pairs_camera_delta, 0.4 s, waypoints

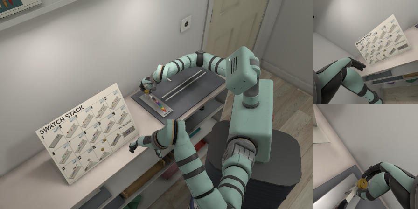R -56 -76 1562, 0 67 75, -81 -44 39, 28, tips 12 19 104, 20 60 105, 5 60 105. L -36 172 994, 0 67 75, 96 22 -19, 81, tips 13 10 103, 18 -89 104, 3 -90 105. Base. Camera 1184, 0 -67 -75

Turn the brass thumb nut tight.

R: position x=+0 y=-1 z=+1 rotation rx=-0.2 ry=-31.2 rz=-35.3 grip=+3 thumb thumb_x=+1 thumb_y=-1 thumb_z=+0 index index_x=+0 index_y=+1 index_z=+1 middle middle_x=+0 middle_y=+1 middle_z=+1 | L: position x=+1 y=-1 z=+0 rotation rx=-0.1 ry=+0.0 rz=+0.0 | base forward=+0 left=+0 turn_left=+0.0
